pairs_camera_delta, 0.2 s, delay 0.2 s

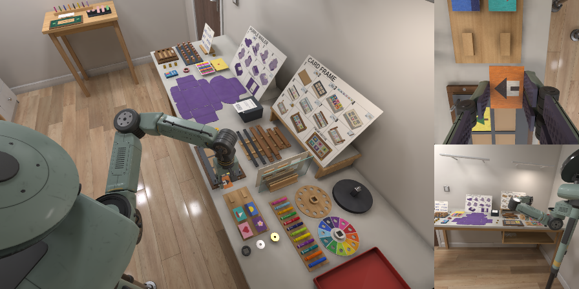R 37 149 951, 4 64 77, -93 31 -20, 39. Base. Camera 920, -4 -63 -77

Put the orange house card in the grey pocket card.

position x=-27 y=-55 z=+56 rotation rx=+0.2 ry=-0.1 rz=+0.0 grip=-4 | base forward=+0 left=+0 turn_left=+0.0
